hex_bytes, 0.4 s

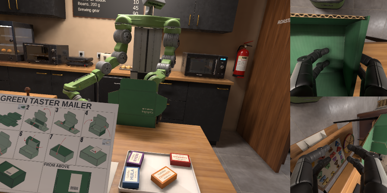R -323 499 1110, 69 67 -28, 62 -75 -26, 44, tips 18 -30 147, 18 30 146, -18 30 147, -18 -30 147. L 74 443 1007, 7 100 -1, 99 -7 -8, 49, tips 18 33 146, 18 -32 146, -18 -32 146, -18 33 146. Base. Camera 1243, 2 28 96, 100 -8 0

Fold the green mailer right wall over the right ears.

7F6800811800800800A7C8008008008008008008008008008008008007FE80080180080080092480C8008058007F480E8007E7810800800800800800800
